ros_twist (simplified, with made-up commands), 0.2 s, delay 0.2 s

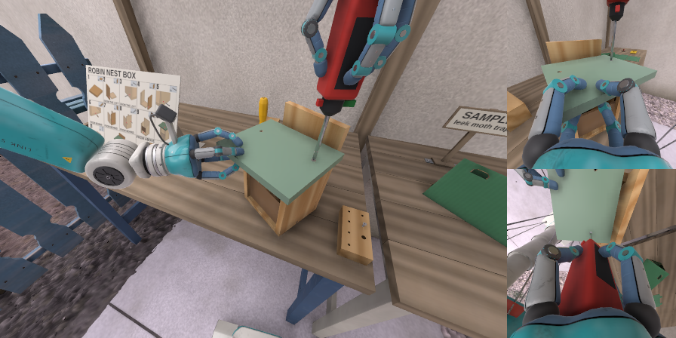R 412 -40 1197, 0 3 -100, 22 -97 -3, 34, tips 0 -24 122, 22 0 122, 0 23 122, -26 0 122. L 411 103 1046, 36 -93 -1, -66 -27 70, 17, tips 0 18 122, 19 0 122, 0 -13 123, -13 0 122. Base. Head 12 42. Camera 158 18 1244, 73 16 -67, 21 -98 0

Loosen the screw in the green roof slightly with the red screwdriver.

right_twist: {linear: {x: 0.001, y: -0.002, z: -0.022}, angular: {x: 0.00, y: 0.00, z: 0.00}}
right_gripper: {position: 0.019}
right_thumb: {thumb_x: 0.000, thumb_y: 0.000, thumb_z: 0.000}
right_index: {index_x: 0.000, index_y: 0.000, index_z: 0.000}
right_middle: {middle_x: 0.000, middle_y: 0.000, middle_z: 0.000}
right_ring: {ring_x: 0.000, ring_y: 0.000, ring_z: 0.000}
left_twist: {linear: {x: 0.000, y: 0.000, z: 0.000}, angular: {x: 0.00, y: 0.00, z: 0.00}}
left_gripper: {position: 0.002}
left_thumb: {thumb_x: 0.000, thumb_y: 0.000, thumb_z: 0.000}
left_index: {index_x: 0.000, index_y: 0.000, index_z: 0.000}
left_middle: {middle_x: 0.000, middle_y: 0.000, middle_z: 0.000}
left_ring: {ring_x: 0.000, ring_y: 0.000, ring_z: 0.000}
cmd_vel: {linear: {x: 0.000, y: 0.000}, angular: {z: 0.00}}
head: {pan: 0.00, tilt: 0.00}
